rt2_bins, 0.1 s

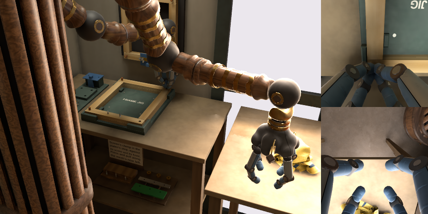R 266 -607 137, 0 0 -100, 63 77 0, 65, tips 0 -42 179, 42 0 179, 0 42 179, -42 0 179. L 763 1 66, 1 0 -100, -78 63 -1, 0, tips 0 9 180, 10 0 180, 1 -10 181, -10 1 181. Base. Camera -626 -723 895, 75 41 -52, 48 -88 -1

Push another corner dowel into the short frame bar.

0 128 128 128 128 128 128 170 128 128 128 128 128 128 128 128 128 128 128 128 128 128 130 128 128 128 255 128 128 128 128 128 128 128 128 128 128 128 128 128 128 128
